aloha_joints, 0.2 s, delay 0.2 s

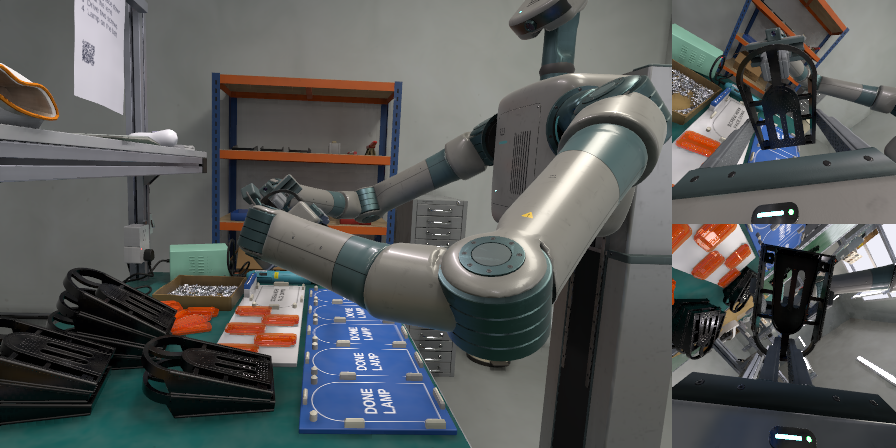R joints 54 34 -56 89 -41 52 -30, 630 5 241, -7 100 -5, -71 -1 71, 13. L joints 52 39 -59 95 134 -56 -28, 568 16 179, -17 -97 -19, -70 -2 71, 111. Torso joints 652. Base. Camera 531 885 328, -4 -99 -13, -100 3 4
[0.899, 0.684, -1.034, 1.659, 2.334, -0.977, -0.497, 0.87, 0.947, 0.601, -0.978, 1.548, -0.714, 0.915, -0.532, 0.10, 0.652, 0.000, 0.000, 0.000]

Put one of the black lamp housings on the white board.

[0.898, 0.684, -1.034, 1.657, 2.335, -0.979, -0.499, 1.00, 0.947, 0.601, -0.979, 1.549, -0.716, 0.913, -0.530, 0.00, 0.652, 0.000, 0.000, 0.000]
